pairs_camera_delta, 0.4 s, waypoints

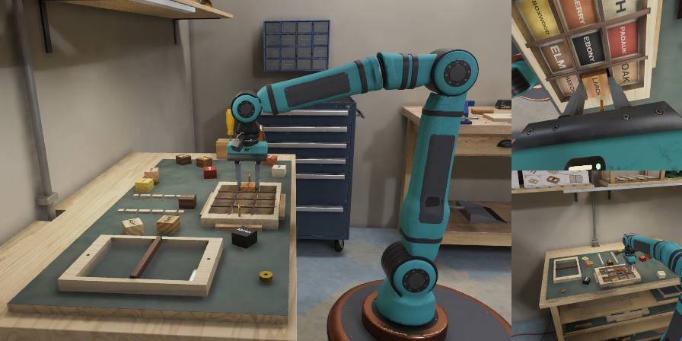R -22 37 1266, 2 96 29, -100 -1 9, 41. Base. Camera 466, -1 -96 -29

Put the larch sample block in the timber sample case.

position x=+0 y=-3 z=+0 grip=+4 | base forward=+0 left=+0 turn_left=+0.0
